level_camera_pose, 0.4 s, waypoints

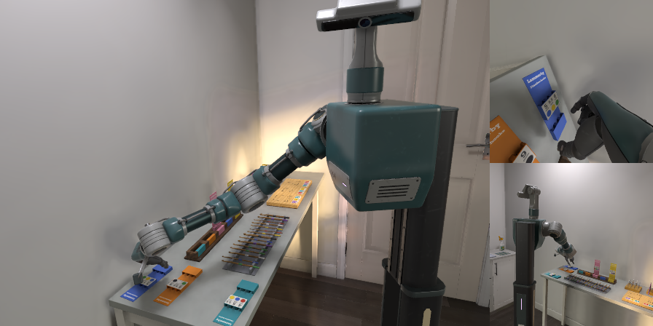R -323 567 878, 24 78 57, -94 3 35, 39, tips 15 10 124, 15 84 126, 6 43 75, -10 41 66, -22 39 59. Base. Camera 625, -1 26 97, 100 5 0
R419642470524578557406503535039t500500500i500500500m500500500r500500500l500500500 B500500500

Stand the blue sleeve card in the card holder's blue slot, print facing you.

R411646465523587544412499547040m500500499r500500499l500500499
